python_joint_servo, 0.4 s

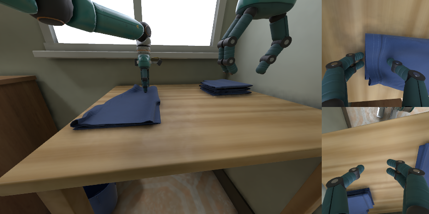R joints 123 62 -75 111 103 -90 -26, 465 -104 900, 1 0 -100, -23 97 0, 51, tips 0 -35 145, 12 34 146, -12 34 147. L joints 109 44 -70 45 -90 93 -135, 668 211 792, -9 -3 -100, -94 -34 9, 52, tips 0 35 145, 12 -34 146, -12 -34 146. Torso joints 351. Base. Head 13 23. Camera 181 21 908, 90 21 -38, 23 -97 0
right.servo_j([2.146, 1.080, -1.314, 1.945, 1.794, -1.577, -0.451])
right.gripper.move(0.051)
right.move_thumb(0.000, -0.035, 0.145)
right.move_index(0.012, 0.034, 0.146)
right.move_middle(-0.012, 0.034, 0.147)
left.servo_j([1.908, 0.765, -1.223, 0.788, -1.564, 1.621, -2.351])
left.gripper.move(0.052)
left.move_thumb(0.000, 0.035, 0.145)
left.move_index(0.012, -0.034, 0.146)
left.move_middle(-0.012, -0.034, 0.146)
torso.move(0.351)
base.move(0.000, 0.000, 0.000)
head.move(0.228, 0.395)

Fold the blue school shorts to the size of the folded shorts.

right.servo_j([2.146, 1.079, -1.314, 1.943, 1.794, -1.577, -0.453])
right.gripper.move(0.052)
left.servo_j([1.899, 0.757, -1.225, 0.776, -1.567, 1.608, -2.358])
